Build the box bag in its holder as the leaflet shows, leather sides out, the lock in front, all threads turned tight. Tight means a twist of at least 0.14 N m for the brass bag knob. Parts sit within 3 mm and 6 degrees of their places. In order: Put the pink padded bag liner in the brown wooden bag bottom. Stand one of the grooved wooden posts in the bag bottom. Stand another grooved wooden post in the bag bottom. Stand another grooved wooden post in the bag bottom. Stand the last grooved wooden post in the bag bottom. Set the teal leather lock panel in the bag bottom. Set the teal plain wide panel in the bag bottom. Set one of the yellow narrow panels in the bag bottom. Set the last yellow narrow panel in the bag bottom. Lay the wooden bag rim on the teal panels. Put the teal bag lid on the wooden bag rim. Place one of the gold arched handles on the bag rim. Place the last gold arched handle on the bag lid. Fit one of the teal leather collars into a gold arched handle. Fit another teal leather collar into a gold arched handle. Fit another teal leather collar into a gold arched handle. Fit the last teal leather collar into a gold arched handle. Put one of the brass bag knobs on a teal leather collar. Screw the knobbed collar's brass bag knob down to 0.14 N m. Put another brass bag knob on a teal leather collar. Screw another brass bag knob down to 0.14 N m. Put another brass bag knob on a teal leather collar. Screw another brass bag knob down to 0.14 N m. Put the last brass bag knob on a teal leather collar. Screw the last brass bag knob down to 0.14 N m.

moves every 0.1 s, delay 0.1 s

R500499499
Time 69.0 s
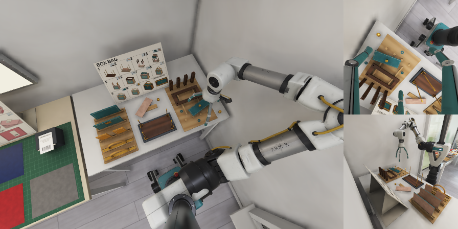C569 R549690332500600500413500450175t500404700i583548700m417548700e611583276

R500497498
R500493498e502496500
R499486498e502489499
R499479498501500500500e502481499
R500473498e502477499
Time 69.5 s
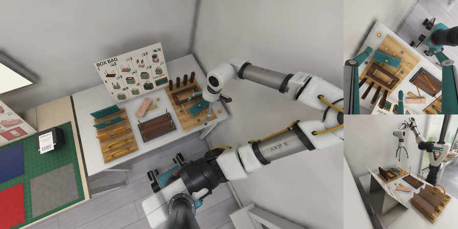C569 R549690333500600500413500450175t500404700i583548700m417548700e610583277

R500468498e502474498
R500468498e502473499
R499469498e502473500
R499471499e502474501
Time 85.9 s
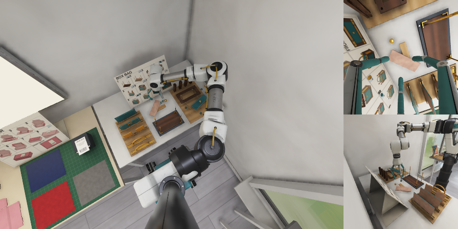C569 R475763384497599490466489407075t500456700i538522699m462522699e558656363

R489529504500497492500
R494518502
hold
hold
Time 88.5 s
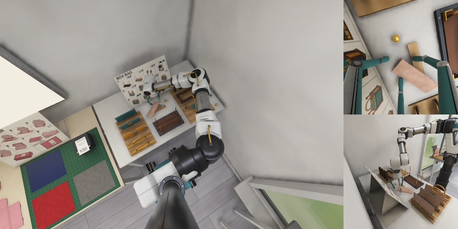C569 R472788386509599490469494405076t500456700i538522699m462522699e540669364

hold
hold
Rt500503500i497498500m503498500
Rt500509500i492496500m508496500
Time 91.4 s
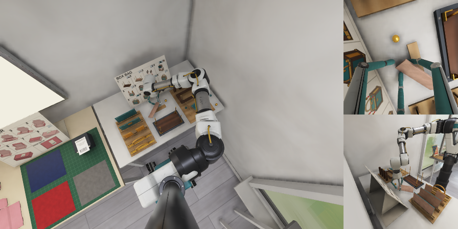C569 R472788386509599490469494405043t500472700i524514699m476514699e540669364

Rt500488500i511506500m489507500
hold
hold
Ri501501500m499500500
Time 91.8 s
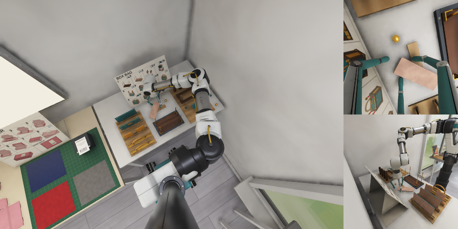C569 R472788386509599490469494405076t500455700i538522699m462522700e540669364

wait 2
R500488499500502500500t500501500i499500500m501500500
R500479499500505500500
R500475499501511500500
R500479498501517500500e509488501
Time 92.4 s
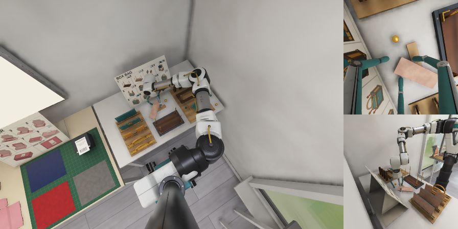C569 R473785386509599490467494406076t500456700i538523699m462523700e541668364

R500484497501522500500e508491501
R500486497501524501500e509492501
R499487496501525501500
R499487495501525501500
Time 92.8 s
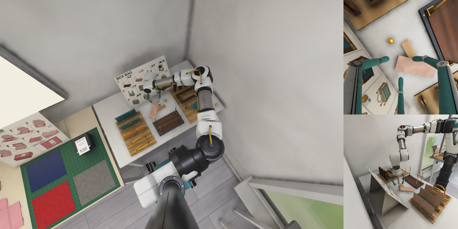C569 R472780386506599490447495415076t500456700i538523699m462523700e544664364

R499487493500525500500
R498488493500524500500
R498488492501524500500
R498489491501524500500
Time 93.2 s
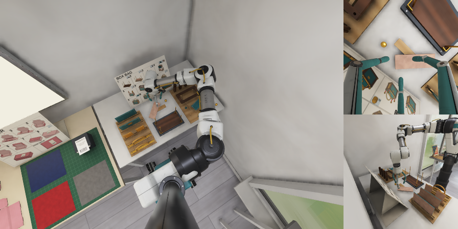C569 R472776384503599489425495434076t500456700i538523699m462523700e548663364

R498489490501525500500e508494500
R498490490501525500500
R497491490501524500500
R497492489501524500500
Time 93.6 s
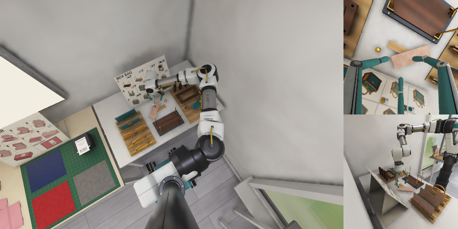C569 R471772382500600490410495458076t500456700i538523699m462523700e551661364

R497491489501524500500
R497491488501525500500
R497491488501525500500
R497492488501525500500
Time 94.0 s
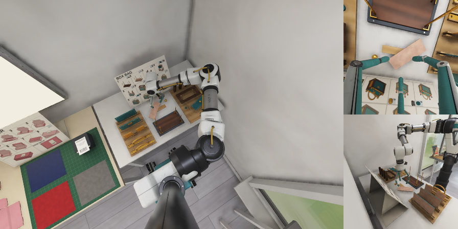C569 R470770379497600492401496484076t500456700i538523699m462523700e553660364

R497492489501524499500e503496500
R497492489501524499500
R497492488501524499500
R497492488501525499500
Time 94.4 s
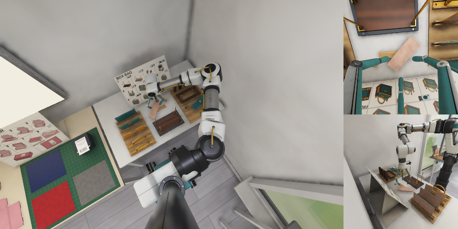C569 R469767376496600494401497513076t500456700i538523699m462523700e555659364

R497492488500525500500
R497492488500524499500
R497492488500524499500
R497492488501524499500
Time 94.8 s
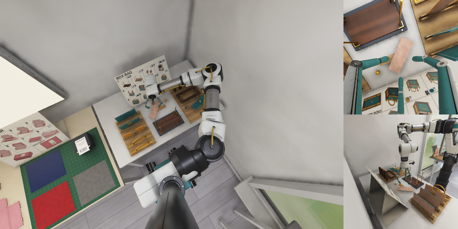C569 R468765372495600496409497540076t500456700i538523699m462523700e556658364

R496492488501525499500e500498500
R496492489501525499500e500497500
R496492489500525499500e500498500
R496493488500524499500e500500500
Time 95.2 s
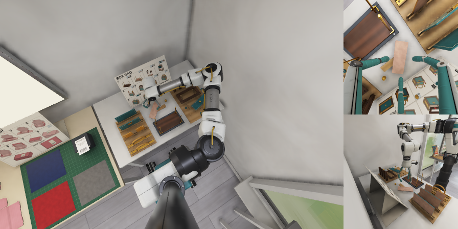C569 R467763369496600499424498564076t500456700i538523699m462523700e556658364

R497493488500524499500e500501500
R496492488500524499500e500500500
R496492489500525499500e499500500
R496493489500525499500e499500500
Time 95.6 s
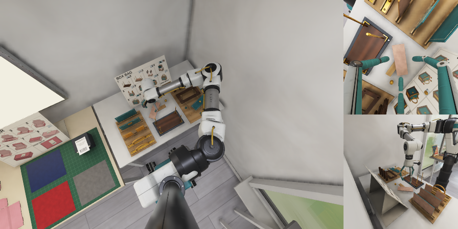C569 R466761366496600500445498583076t500456700i538523699m462523700e555658364

R497496489500524499500e498502500
R497499490500524499500e498504500
R498503491500524499500e497506500
R498507493500525499500e497508500
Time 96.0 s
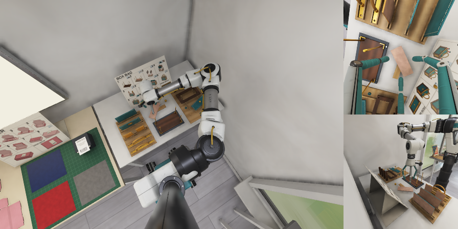C569 R465760363497600500470499595076t500456700i538523699m462523700e554659364

R498510494500525499500e496509500
R498511495500525499500e496509500
R498511495500524499500e495508500
R498511496499523499500
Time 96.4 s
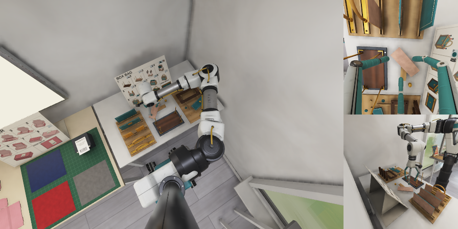C569 R464763361499600501499499600076t500456700i538523699m462523700e552661364

R499516496499521499500
R499521496500517500500
R499525496500511500500
R499524497
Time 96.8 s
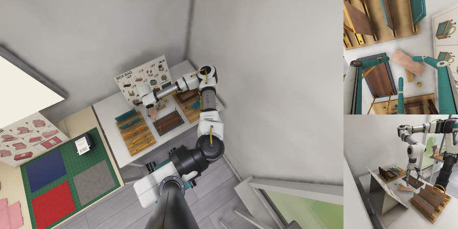C569 R464768360500600500523500597076t500456700i538523699m462523700e550665364

R499517498
hold
R500502499
hold
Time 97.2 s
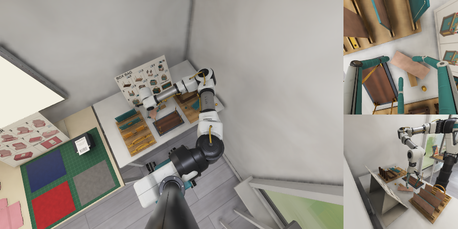C569 R464774360500600500528500596076t500456700i538523699m462523700e549669364

hold
hold
R501509498
R501518498
R502527498
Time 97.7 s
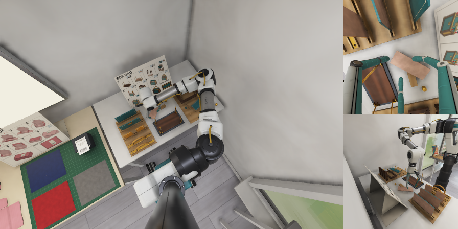C569 R464775360500600500528500596076t500456700i538523699m462523700e549669364

R501528499e494512498
R500525499e495511498
R499518499
R499511498
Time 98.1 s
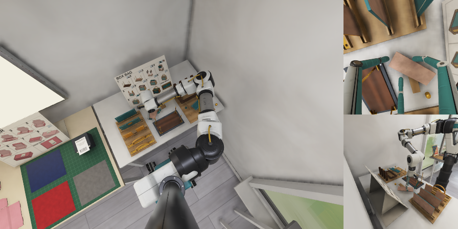C569 R464784360500600500528500596076t500456700i538523699m462523700e548673363

hold
R500500499
hold
hold
hold
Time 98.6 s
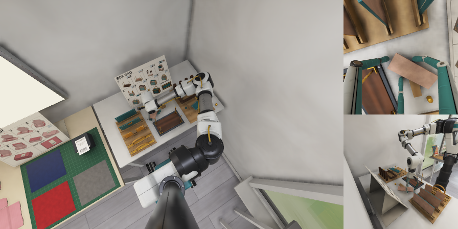C569 R464787360500600500528500596076t500456700i538523699m462523700e547675363

Rt500503500i498498500m502498500
Rt500509500i493495500m507495500
Rt500512500i490494500m510494500
Rt500512500i490494500m511494500
Rt500502499i497499499m503499499
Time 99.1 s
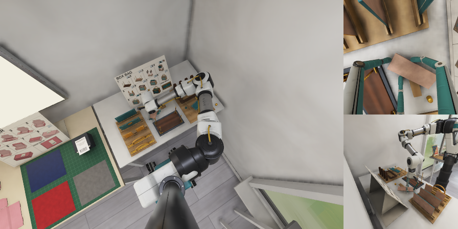C569 R464787360500600500528500596062t500464700i533519700m467519700e547675363

Rt500505498i492495498m508495498
Rt500509497i486492496m514492496
Rm513492497
Rm513493497
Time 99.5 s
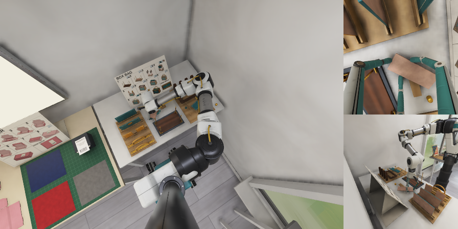C569 R464787360500600500528500596059t500466699i532518699m468518699e547675363

Rt500508499i487494498
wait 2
R500488499
R500475499
R499458499
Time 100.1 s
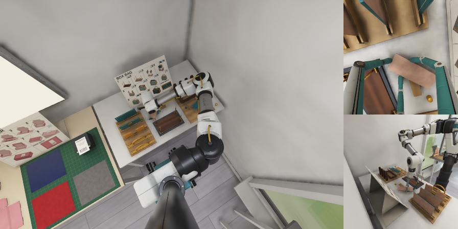C569 R465786360500600500528500596059t500466699i532518699m468518699e547675363

R499448498
R499440499e510468504
R500437499e508464504
R500437498
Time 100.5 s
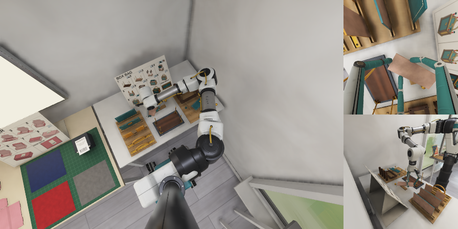C569 R464769360499600500528500596059t500466699i532519699m468518699e551668364

R500441498m514494497
R500448498
R499458499
R500473498
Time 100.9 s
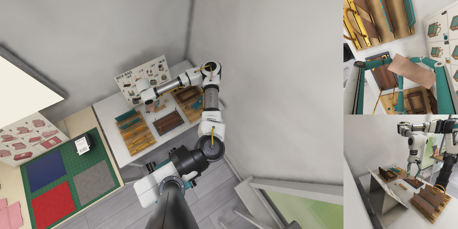C569 R464750360499600500528500596059t500466699i532519699m468519699e553656364

R500486499500500499500
hold
hold
hold
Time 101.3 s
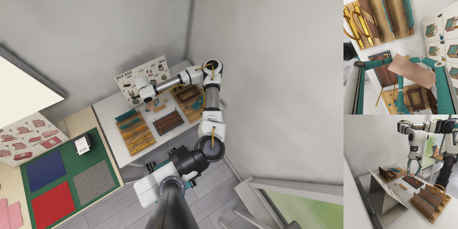C569 R464745360500600500528500596059t500466699i532519699m468519699e554653364

hold
B496500500
Rt500507499i486494497m514494497 B484500500
B469500500
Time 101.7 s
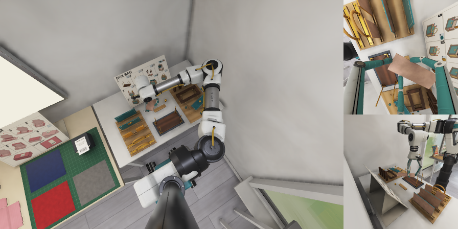C569 R465745359500600500528500596059t500466699i532519699m468519699e554653364

B462500500
B467500500
B481500500
hold
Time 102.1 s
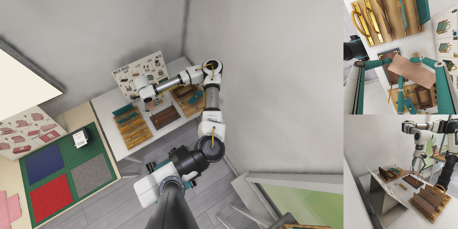C569 R464744360500600501528499596059t500466699i532519699m468519699e552653367

hold
hold
hold
hold
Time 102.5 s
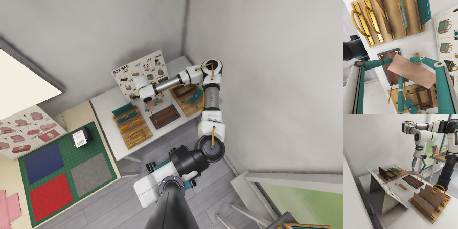C569 R464745360500600500528500596059t500466699i532519699m468519699e554653364

hold
R503499499500492500500
R507499499500484500500t500508499i484494497m515493497
R510499499500478500500m516493497
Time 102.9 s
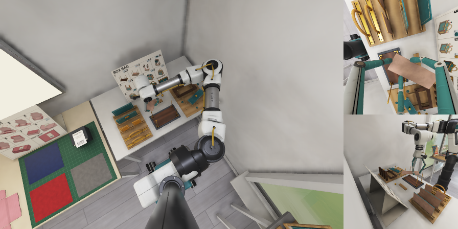C569 R465745360500600500524500597059t500466699i532519699m468519699e554653364

R511499499500476500500i483494496
R511499499500476500500
R511499499500476500500
R511499499500476500500
